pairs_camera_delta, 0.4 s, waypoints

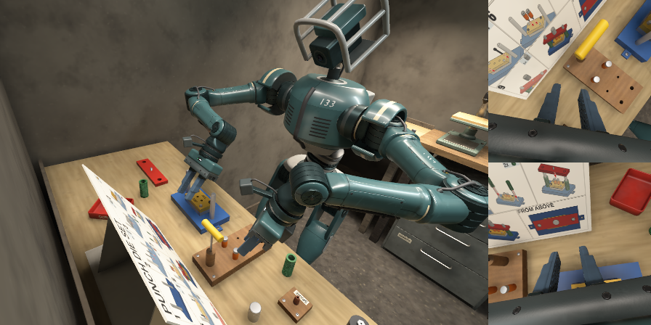R -171 89 741, -53 85 1, -68 -44 59, 30. L 6 178 550, -51 68 53, 39 -38 84, 28. Base. Camera 594, 11 -86 -50

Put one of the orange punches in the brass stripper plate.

R: position x=+108 y=+51 z=-64 rotation rx=+1.7 ry=-12.0 rz=-7.6 | L: position x=+3 y=+42 z=-47 rotation rx=+7.8 ry=-16.8 rz=+3.8 | base forward=+0 left=+0 turn_left=+0.0
